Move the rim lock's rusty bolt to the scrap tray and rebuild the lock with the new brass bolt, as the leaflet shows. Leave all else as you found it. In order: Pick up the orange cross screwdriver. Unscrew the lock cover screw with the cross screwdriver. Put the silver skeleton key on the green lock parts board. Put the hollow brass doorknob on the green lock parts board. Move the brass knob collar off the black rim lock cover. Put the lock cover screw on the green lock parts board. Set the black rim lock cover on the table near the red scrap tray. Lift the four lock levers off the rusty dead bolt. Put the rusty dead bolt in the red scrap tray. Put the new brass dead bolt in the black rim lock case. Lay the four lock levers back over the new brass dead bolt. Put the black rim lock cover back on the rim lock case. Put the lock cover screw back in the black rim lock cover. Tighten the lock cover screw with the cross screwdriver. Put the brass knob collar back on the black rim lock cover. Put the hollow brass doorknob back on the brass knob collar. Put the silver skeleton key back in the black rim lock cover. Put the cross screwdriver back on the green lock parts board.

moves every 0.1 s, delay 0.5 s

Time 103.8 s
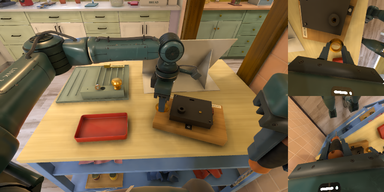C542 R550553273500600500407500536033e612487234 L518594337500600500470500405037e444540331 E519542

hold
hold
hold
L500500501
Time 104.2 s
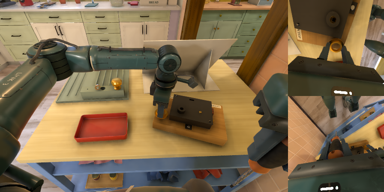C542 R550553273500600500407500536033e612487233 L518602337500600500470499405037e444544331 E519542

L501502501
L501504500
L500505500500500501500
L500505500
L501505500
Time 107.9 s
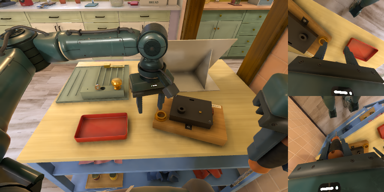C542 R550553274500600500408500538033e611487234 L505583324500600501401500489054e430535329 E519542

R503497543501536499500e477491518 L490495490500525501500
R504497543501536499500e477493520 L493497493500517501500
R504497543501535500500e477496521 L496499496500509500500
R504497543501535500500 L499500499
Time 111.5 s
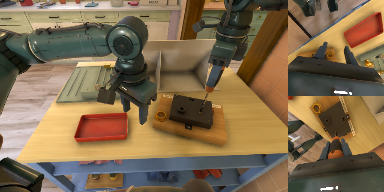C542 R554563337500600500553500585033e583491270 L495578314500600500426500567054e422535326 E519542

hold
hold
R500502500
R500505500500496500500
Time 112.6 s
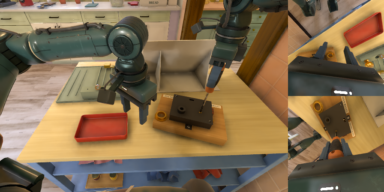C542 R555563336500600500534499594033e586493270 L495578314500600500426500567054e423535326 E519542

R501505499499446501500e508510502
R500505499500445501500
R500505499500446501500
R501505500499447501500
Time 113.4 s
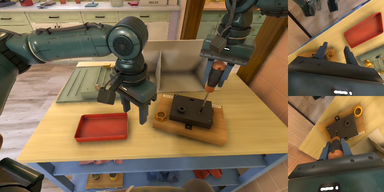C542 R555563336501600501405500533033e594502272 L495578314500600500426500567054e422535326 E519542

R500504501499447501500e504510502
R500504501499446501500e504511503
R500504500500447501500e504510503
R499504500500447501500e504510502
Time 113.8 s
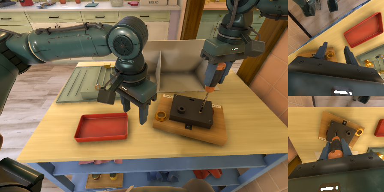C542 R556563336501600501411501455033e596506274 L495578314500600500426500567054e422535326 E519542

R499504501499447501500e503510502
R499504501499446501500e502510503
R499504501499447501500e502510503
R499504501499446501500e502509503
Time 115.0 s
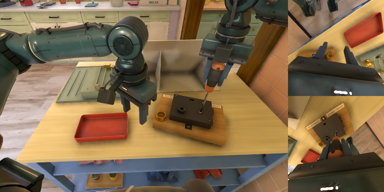C542 R555563337501600501587499450033e598515276 L495578314500600500426500567054e422535326 E519542

R500496500500503501500
R500494500500503501500
R500495500500505501500
R501498500500522500500
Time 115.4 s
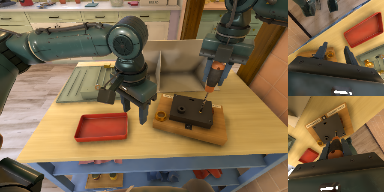C542 R555563337501600500587499451033e598515276 L495578314500600500426500567054e422535326 E519542

R502500500500542499500
R501500499500550499500
R501499498500552500500e499491497
R501499498500553500500
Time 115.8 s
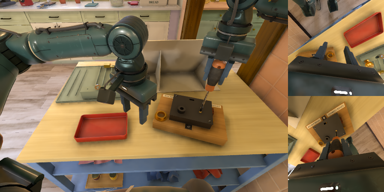C542 R555561337500600500585500447033e598514276 L495578314500600500426500567054e422535326 E519542

R501500499500552500500
R500500499500552500500
R500500498500553500500
R500500499500553499500e496489497
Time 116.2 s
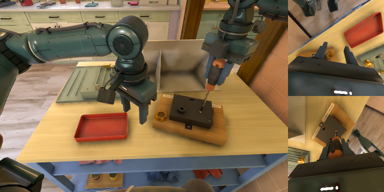C542 R556561337500600500539500408033e598511275 L495578314500600500426500567054e422535326 E519542

R499500499500553499500
R499499499500552499500
R499500499500552500500
R499500499500553500500e495489497
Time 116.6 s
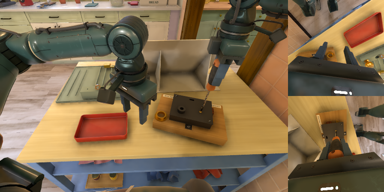C542 R556561336500600500461500408033e598508274 L495578314500600500426500567054e422535326 E519542

R498500499500552500500
R498499500500554499500
R499500500500553499500
R499499501500552500500
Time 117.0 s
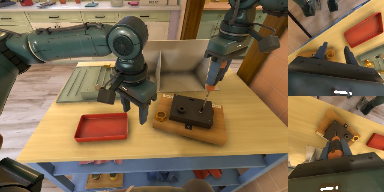C542 R556561335500600500407500463033e596504272 L495578314500600500426500567054e422535326 E519542

R499500501500553500500e490488497
R499499501500553499500
R499499501500553499500
R500500502500553500500
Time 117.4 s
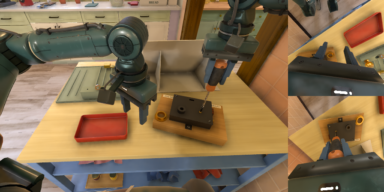C542 R555561335500600500409500541033e593500271 L495578314500600500426500567054e422535326 E519542

R501500502500553500500e494495499
R500500501500553499500
R500500501500549499500e494495499
R500501501500531500500
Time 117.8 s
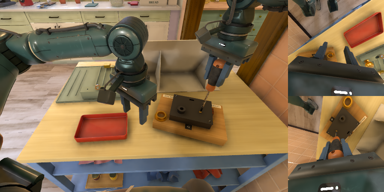C542 R554561336500600500465500594033e589495270 L495578314500600500426500567054e422535326 E519542

R500504500500511500500
R500507500
R500508500500496500500
R500505499500477500500
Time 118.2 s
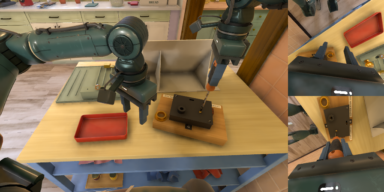C542 R554561336500600500542500591033e585492270 L495578314500600500426500567054e422535326 E519542

R500505498500457501500
R500505498499448501500
R500505498499447501500
R500505498499446501500
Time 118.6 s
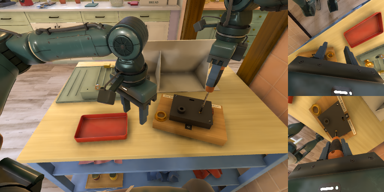C542 R554563337500600500558500582033e586493270 L495578314500600500426500567054e422535326 E519542

R500505498499446501500
R501505498499445501500e508511503
R501505498499446501500
R501505499499445501500
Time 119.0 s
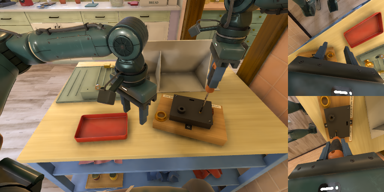C542 R554563336501600501500499600033e590497271 L495578314500600500426500567054e422535326 E519542

R501505499499446501500
R501505499498446501500
R501505499499445501500
R502505500499445501500e505510503
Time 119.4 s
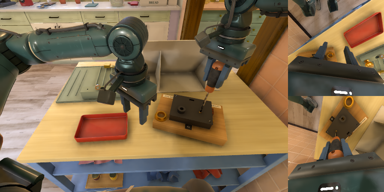C542 R555563336501600501428500569033e594501272 L495578314500600500426500567054e422535326 E519542

R501505500498445501500
R501505500499445500500
R501505500499445500500
R501505501499446501500
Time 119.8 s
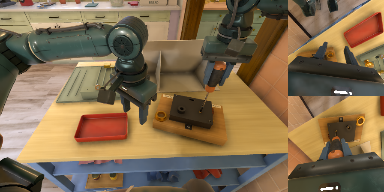C542 R555563336501600501400501497033e597506273 L495578314500600500426500567054e422535326 E519542

R501505501498446501500e500505502
R500505501499445501500e499503502
R500505501499446500500
R499505501499446500500
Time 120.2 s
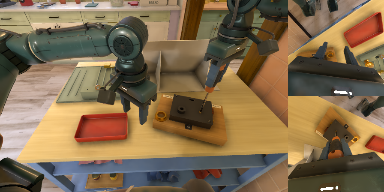C542 R556563336501600501433501426033e598510274 L495578314500600500426500567054e422535326 E519542

R499505501499446501500
R499505501499446501500
R499505501499448501500
R499505500499467501500e501504501
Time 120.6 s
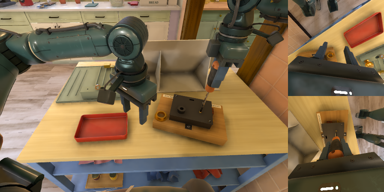C542 R556562336500600501507501400033e598511275 L495578314500600500426500567054e422535326 E519542

R500505500
hold
R500505500500499501500
hold
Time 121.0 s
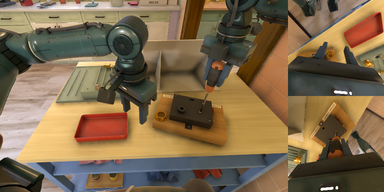C542 R556562337501600500576500435033e598515276 L495578314500600500426500567054e422535326 E519542

hold
R500500500499501501500
R500495500499503501500
R499494500500503500500
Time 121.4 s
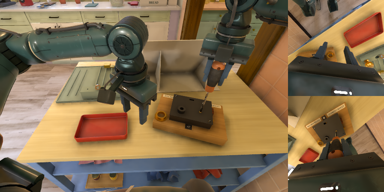C542 R556563337501600500587500450033e598515276 L495578314500600500426500567054e422535326 E519542

R499495500500505500500
R501498500500522500500
R502499500500542500500
R501500499500550499500
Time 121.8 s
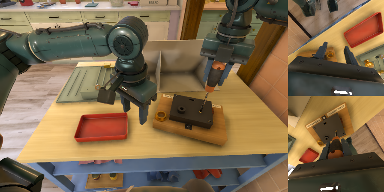C542 R556562337500600500586500449033e598514276 L495578314500600500426500567054e422535326 E519542

R501500498500552499500
R501500498500553500500e499490496
R501500498500553500500
R500499499500553499500
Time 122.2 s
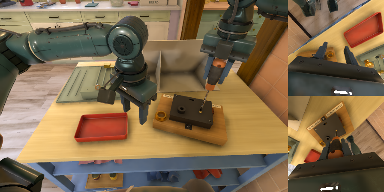C542 R556561337500600500571500429033e598513276 L495578314500600500426500567054e422535326 E519542

R500499499500552499500
R500500499501553500500
R499500499501552500500
R499499499500553500500e495488497
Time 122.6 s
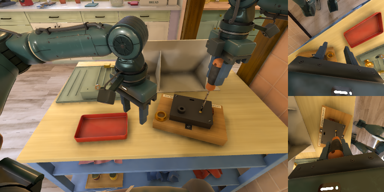C542 R556561336500600500500500400033e597509274 L495578314500600500426500567054e422535326 E519542

R499500499499553499500
R499500499500552499500
R499500499500553500500
R499499500500554500500
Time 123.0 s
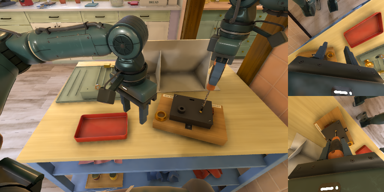C542 R556561336500600500429500430033e597506273 L495578314500600500426500567054e422535326 E519542

R498500500500553499500
R499500501500553499500e490487497
R499500501500553500500
R499499501500552500500
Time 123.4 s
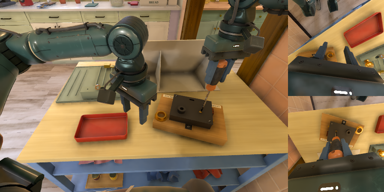C542 R555561335500600500400500501033e595502272 L495578314500600500426500567054e422535326 E519542

R499499501500552499500
R500499502500553499500
R500500502500553499500
R500500501500552500500e496496499
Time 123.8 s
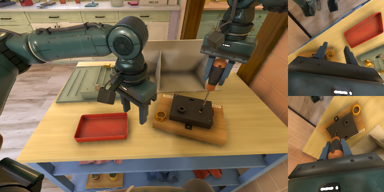C542 R555561335500600500432500573033e591497271 L495578314500600500426500567054e422535326 E519542

R500500501501549500500
R501502500500530500500
R500504500500510500500
R500506501500502500500
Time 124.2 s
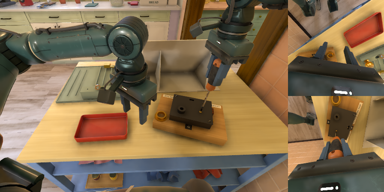C542 R554561336500600500505500600033e586493270 L495578314500600500426500567054e422535326 E519542

R500507500500496500500
R499505499500477500500
R499504498500457500500
R500504498499447501500
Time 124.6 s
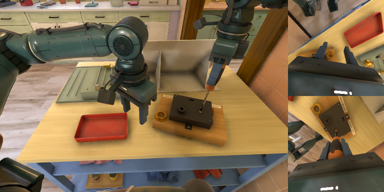C542 R555561336500600500557500582033e585492270 L495578314500600500426500567054e422535326 E519542

R500504498499445501500
R500504498499444501500
R501504498499445501500
R501505498499444501500
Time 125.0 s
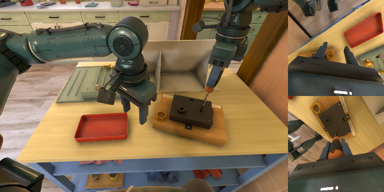C542 R554563336501600501538499592033e587494271 L495578314500600500426500567054e422535326 E519542

R501505498499445501500
R501505499499445501500e507511503
R501505499498444501500e505510503
R501505499498444501500
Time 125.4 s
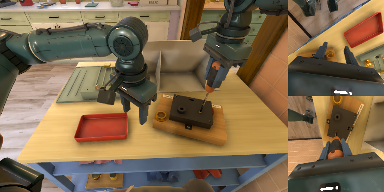C542 R555563336501600501459500591033e592499272 L495578314500600500426500567054e422535326 E519542

R501505499499445501500
R502505500499445501500
R501505500499445501500
R501505500499444501500
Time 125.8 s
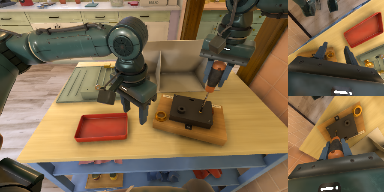C542 R555563336501600501406500533033e595503273 L495578314500600500426500567054e422535326 E519542

R501505501499444500500e502509503
R501505501499444500500e501508503
R500505501499445500500e500505502
R500505501499446501500e501505502
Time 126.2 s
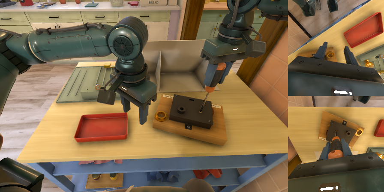C542 R556563336500600501411501454033e598508274 L495578314500600500426500567054e422535326 E519542

R500505501499445501500
R499505501499444501500
R499505501499444501500
R499505501499445501500
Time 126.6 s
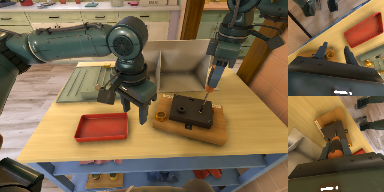C542 R556562336501600501473501404033e598510274 L495578314500600500426500567054e422535326 E519542

R499505501499444501500e501507502
R498505500499445501500
R498505500500446501500
R498505500499445501500
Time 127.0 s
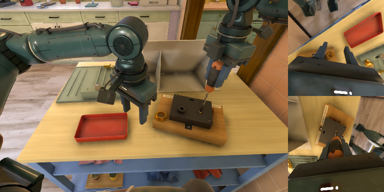C542 R556562337501600501552500414033e598514276 L495578314500600500426500567054e422535326 E519542

R498505500499449501500
R498505500499466501500
hold
hold
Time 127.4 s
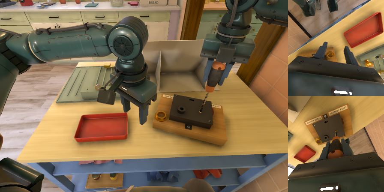C542 R555563337501600500598499480033e598516277 L495578314500600500426500567054e422535326 E519542

R499505499500499501500
hold
hold
R500498500499500502500
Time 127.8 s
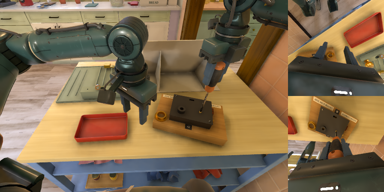C542 R555563337501600500593499537033e598518278 L495578314500600500426500567054e422535326 E519542

R499490500499501502500
R499479500500505501500
R499474497500508500500
R498476483500503500500e505485490
